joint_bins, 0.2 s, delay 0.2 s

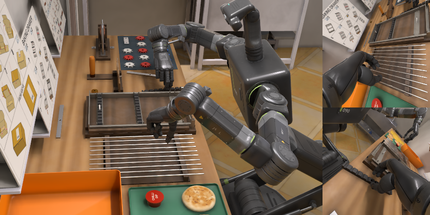R joints 83 68 -56 120 123 -75 -47, 385 -183 859, -1 14 -99, -14 98 14, 24, tips 15 28 125, 24 66 126, 6 66 126, -10 40 66, -22 39 60. L joints 112 77 -66 103 112 -85 -17, 467 339 970, 0 0 -100, -65 76 0, 24, tips 15 -27 125, 24 -66 125, 6 -67 125, -10 -41 66, -22 -39 60. Torso joints 130. Base. Camera 639 1454 1803, -12 -83 -54, -99 11 5

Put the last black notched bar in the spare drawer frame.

123 129 126 129 125 131 124 64 128 128 128 128 128 128 128 128 128 128 128 128 128 128 128 128 128 128 128 128 128 128 63 128 128 128 128 128 128 128 128 128 128 128 128 128 128 128 128 128 128 128
